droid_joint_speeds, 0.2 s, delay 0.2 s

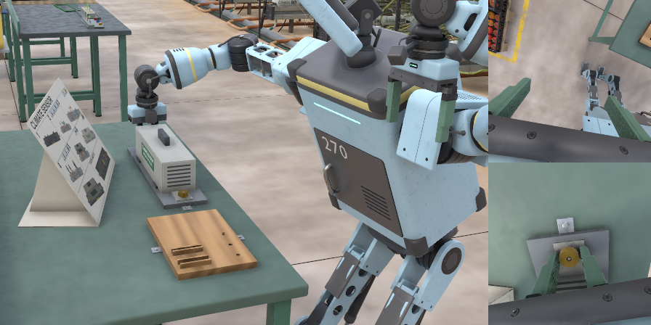R joints 77 96 -69 82 -84 75 -101, 337 -691 35, 0 0 -100, -100 6 0, 31. L joints 31 118 36 115 -43 111 -139, 282 368 402, 0 0 -100, 0 -100 0, 110. Torso joints 430. Base. Camera 1115 1163 754, -49 -79 -36, -86 51 4

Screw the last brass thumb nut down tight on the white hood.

[-0.09, 0.00, 0.08, 0.00, 0.02, -0.02, -1.26, 0.81, 0.00, 0.00, 0.00, 0.00, 0.00, 0.00, 0.00, 0.00, -0.001, 0.000, 0.000, 0.00]
